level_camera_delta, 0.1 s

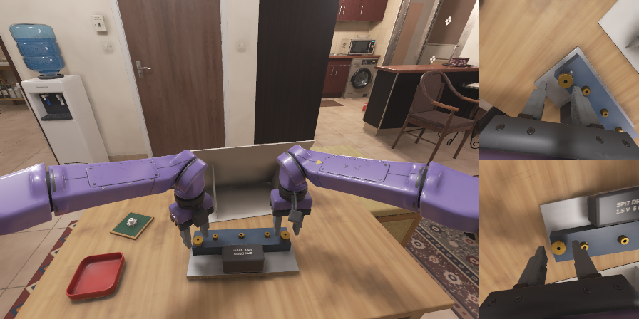R 129 471 425, 0 100 0, -100 0 -5, 44. L -117 470 399, 0 100 0, 74 0 67, 42. Base. Camera 568, 0 50 86, 100 0 0

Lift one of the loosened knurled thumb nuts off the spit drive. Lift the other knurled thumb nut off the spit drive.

R500499500500500500500 L500499512500542500500 B500500500
